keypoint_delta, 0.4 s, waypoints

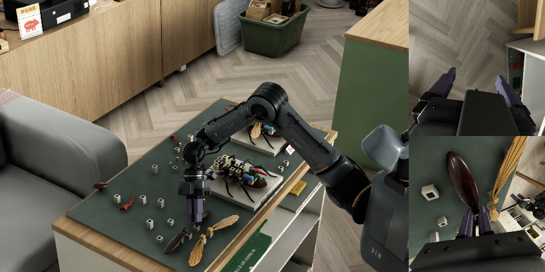R -6 1213 1423, 4 82 -57, 84 -34 -43, 13. L 196 1404 930, 0 100 0, -55 0 84, 94. Base. Camera 2110, 1 54 84, 100 -2 0

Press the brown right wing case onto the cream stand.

R500494500511495494489504506 B500500500
